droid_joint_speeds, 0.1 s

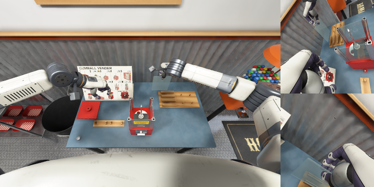R joints 62 39 -79 102 29 -69 69, 607 -142 331, 8 0 -100, 100 0 8, 0, tips 15 39 123, 24 53 125, 6 53 125, -10 43 56, -22 42 51. L joints 60 68 -75 121 80 -48 -10, 445 192 368, -1 0 -100, -50 87 0, 20, tips 15 -23 124, 15 -71 125, 6 -44 74, -10 -40 66, -21 -39 59. Torso joints 944. Base. Head 0 56. Camera 121 0 864, 56 0 -83, 0 -100 0

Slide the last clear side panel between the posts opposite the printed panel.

[0.13, -0.20, 0.10, 0.53, 0.05, -0.72, 0.26, 1.00, 0.000, 0.000, 0.000, 0.000, 0.000, 0.000, 0.000, 0.000, 0.000, 0.000, 0.000, 0.000, 0.000, 0.000, 0.000, 0.01, 0.00, 0.00, 0.01, 0.01, 0.00, 0.00, 0.79, 0.000, 0.000, 0.000, 0.000, 0.000, 0.000, 0.000, 0.000, 0.000, 0.000, 0.000, 0.000, 0.000, 0.000, 0.000, -0.003, 0.000, 0.000, 0.00, 0.00, 0.00]
